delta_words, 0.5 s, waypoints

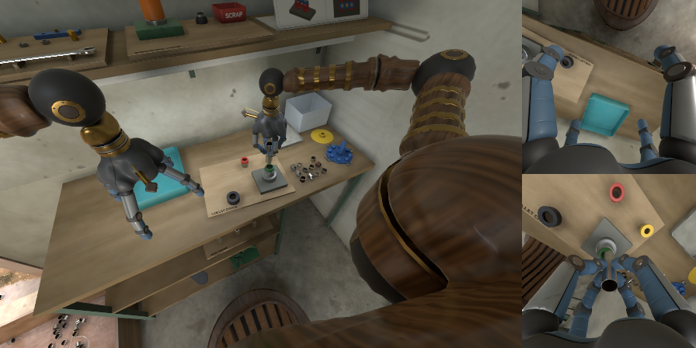R 34 549 585, 0 100 1, 95 0 32, 20, tips 0 -18 179, 19 0 179, 0 21 178, -20 0 178. L -277 430 282, 4 100 4, 4 4 -100, 195, tips 0 110 179, 110 0 179, 0 -110 179, -110 0 179. Camera 757, 0 77 63, 100 0 0

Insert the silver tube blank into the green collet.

R right 6 up 2 near 12 tipnear 1 close 15t500519489i472500482m499473483r527499483 L left 1 down 1 tipaway 0
